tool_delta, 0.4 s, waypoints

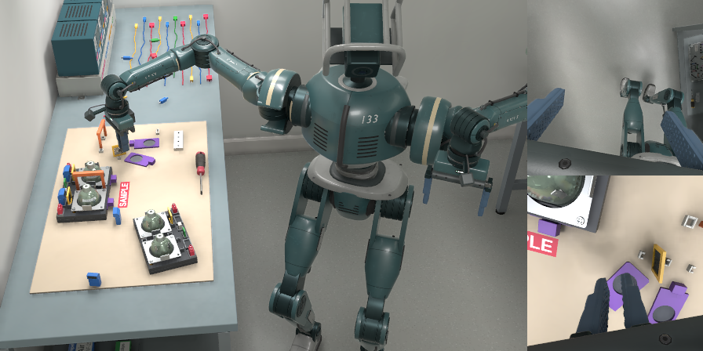R -442 1259 1772, 1 100 0, -56 0 83, 15. L 415 1015 1200, 0 100 0, -93 0 36, 110. Base. Camera 1339, 0 61 79, 100 1 0

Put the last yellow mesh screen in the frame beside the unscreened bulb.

R496557510500500526500 L500500500 B500500500
